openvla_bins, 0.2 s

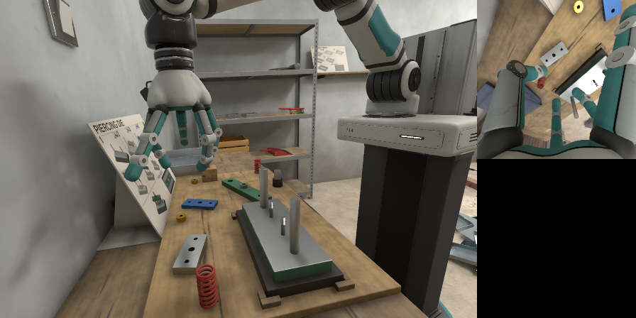R -93 2 389, 6 96 26, 100 -4 -7, 59, tips 0 -38 147, 113 -37 129, 22 30 147, -22 31 147, -113 -37 129. Base. Camera 1112, -6 -96 -26

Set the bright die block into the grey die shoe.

129 141 132 128 128 128 96 128 128 128 128 128 128 128 128 128 128 128 128 128 128 128 128 128 128
